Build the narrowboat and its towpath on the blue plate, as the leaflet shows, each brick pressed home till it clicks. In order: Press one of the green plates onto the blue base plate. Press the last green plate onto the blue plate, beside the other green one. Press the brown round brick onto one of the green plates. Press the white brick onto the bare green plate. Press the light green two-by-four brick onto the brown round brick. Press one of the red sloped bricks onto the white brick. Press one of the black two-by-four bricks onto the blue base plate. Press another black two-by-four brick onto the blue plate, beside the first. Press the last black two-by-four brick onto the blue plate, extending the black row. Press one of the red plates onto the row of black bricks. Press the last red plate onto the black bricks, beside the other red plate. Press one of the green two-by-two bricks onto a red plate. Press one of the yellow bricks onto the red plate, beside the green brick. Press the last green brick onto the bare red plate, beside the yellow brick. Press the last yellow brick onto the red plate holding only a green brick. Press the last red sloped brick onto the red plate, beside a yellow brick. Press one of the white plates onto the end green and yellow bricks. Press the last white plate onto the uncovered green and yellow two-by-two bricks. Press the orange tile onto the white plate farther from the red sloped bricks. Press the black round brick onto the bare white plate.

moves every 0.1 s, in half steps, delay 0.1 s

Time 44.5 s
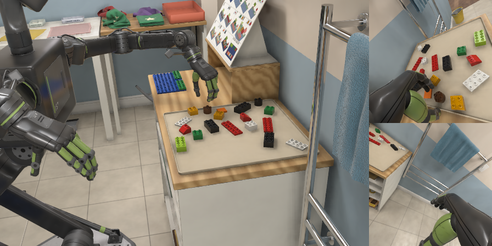C528 R434613415500600500600500498096t515488623i521606624m504606625r487607622l472604602e356615398 L513656588499600500431499573046t515484625i523423625m506423625r490460566l479461560e434616644

L500518500499500499500
hold
hold
hold
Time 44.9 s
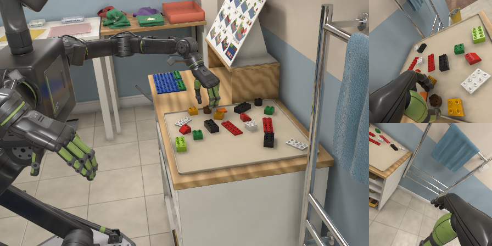C528 R434613415500600500600500498096t515488623i521606624m504606625r487607622l472604602e356615398 L513661586500600500432500574046t515484625i523423625m506423625r490460566l479461560e434618643

hold
hold
L500500503
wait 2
L504510502500506500500t500497500i500502500m500502500
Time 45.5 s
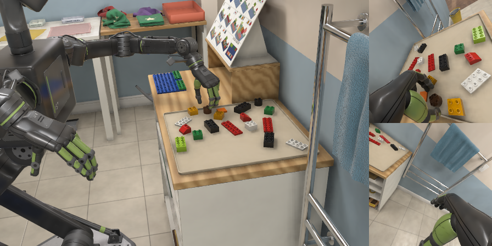C528 R434613415500600500600500498096t515488623i521606624m504606625r487607622l472604602e356615398 L514661587500600500432500574046t515484625i523423625m506423625r490460566l479461560e434618643

L508520503500510500500t500494500i500505500m500505500
L506520503500508500500m500505500
L503514503t500495500i500505500m500505500
Lt500495500i500505500m500505500
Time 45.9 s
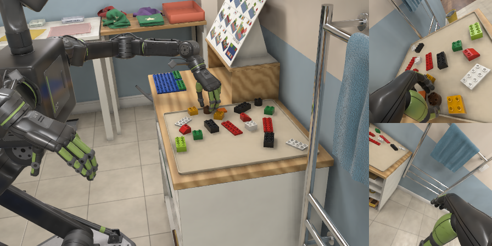C528 R434613415499600500600501498096t515488623i521606624m504606625r487607622l472604602e356615398 L515665587500600500436500577035t515478625i523428625m506428625r490460566l479461560e435620642

Lt500495500i500505500m500505500
Lt500495500i500505500m500505500
Lt499500500i500505500m500502500
Lt500492498i500503499m500504499
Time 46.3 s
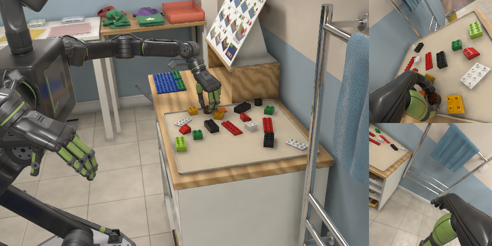C528 R434613415500600500600500498096t515488623i521606624m504606625r487607622l472604602e356615398 L515665587500600500436500577027t515475625i524433626m506432626r490460566l479461560e435620642

Lt502475492i499510497m499511496r500500497l500500498
Lt505461484i498516494m499517492l500500497
Lt504464485i497517494m499518492r500500497
L500496500t504464484i497519493m499519491r500500497l501500497
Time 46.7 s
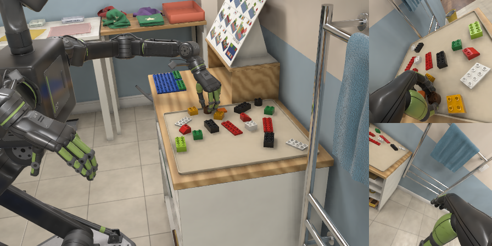C528 R434613415499600500600500498096t515488623i521606624m504606625r487607622l472604602e356615398 L515665587500600500436500577023t515472624i524434625m506433625r490460563l479461557e435620642

L500474503t504463483m499520491r500500497
L498452507t505462483i498520493m500520491r500500497l501499498
L490444536500492500500t505462482r500500497l500500498
L480450567500486500500t505461482i496521493l500500498
